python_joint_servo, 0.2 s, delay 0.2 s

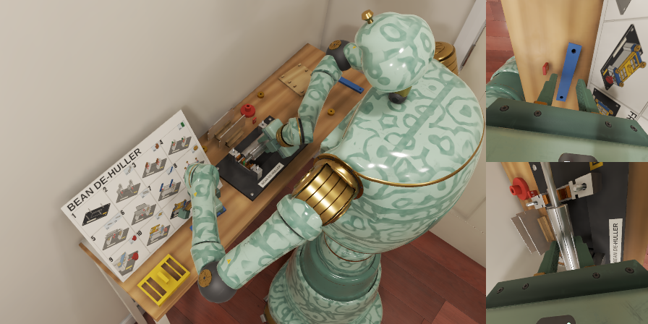R joints 64 12 -104 114 63 -117 -121, 365 4 85, 56 0 -83, -83 4 -56, 30. L joints 22 51 -41 113 86 -110 159, 356 290 38, 0 -1 -100, 98 -18 0, 36. Torso joints 434. Base. Camera -138 708 1286, 36 -42 -83, -76 -65 0
right.servo_j([1.126, 0.206, -1.812, 1.995, 1.099, -2.050, -2.115])
right.gripper.move(0.030)
left.servo_j([0.392, 0.893, -0.724, 1.975, 1.501, -1.922, 2.768])
left.gripper.move(0.036)
torso.move(0.434)
base.move(0.000, 0.000, 0.000)

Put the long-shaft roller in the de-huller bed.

right.servo_j([1.121, 0.204, -1.827, 1.988, 1.079, -2.039, -2.133])
right.gripper.move(0.020)
left.servo_j([0.391, 0.893, -0.724, 1.976, 1.500, -1.921, 2.767])
